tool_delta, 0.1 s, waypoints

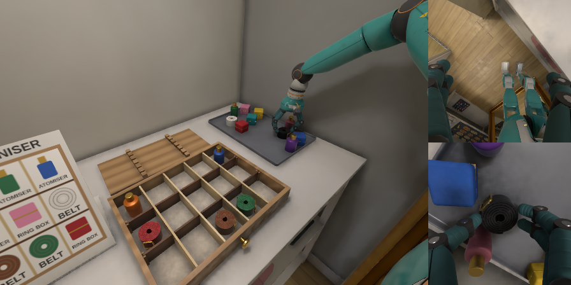R 293 441 707, -8 100 1, -99 -8 7, 49, tips 0 -33 145, 12 33 147, -12 33 147. L -155 264 -149, -1 100 0, 17 0 99, 126, tips 0 75 145, 12 -74 147, -12 -74 147. Base. Camera 1323, -1 58 81, 100 2 0

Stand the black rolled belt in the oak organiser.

R517517457499500501486t500510498i500492499m500492499 L500500500500499500500 B499500500
